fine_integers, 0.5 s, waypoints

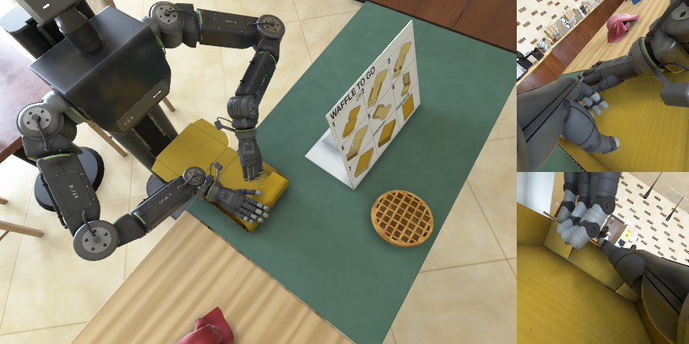R 529 -20 4, 56 23 -79, 81 3 58, 31, tips 56 81 65, 23 120 82, 4 129 86, -15 122 82, -30 104 68. L 455 49 55, 4 -19 -98, -75 64 -15, 42, tips 9 -10 104, 18 -65 105, 3 -65 105, -11 -65 102, -23 -67 92. Base. Camera 751 -170 826, -31 28 -91, 79 60 -8
52931,-2038,408,18372,20326,8384,3083,5557,8078,6481,2253,11990,8244,366,12851,8559,-1481,12177,8215,-2971,10406,6779,45479,4927,5451,12711,-28070,2938,4157,908,-1044,10449,1789,-6469,10506,350,-6453,10496,-1079,-6517,10229,-2297,-6683,9194,0,0,0

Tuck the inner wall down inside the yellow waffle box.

53018,-2055,-5,18431,20368,8316,3130,5517,8036,6588,2292,12182,7964,367,12830,8601,-1466,12099,8267,-3259,9877,7568,50594,5684,9079,17337,-25541,752,3817,1231,-1369,10448,1792,-6484,10508,350,-6468,10500,-1080,-6502,10227,-2291,-6670,9194,-15,-5,-4
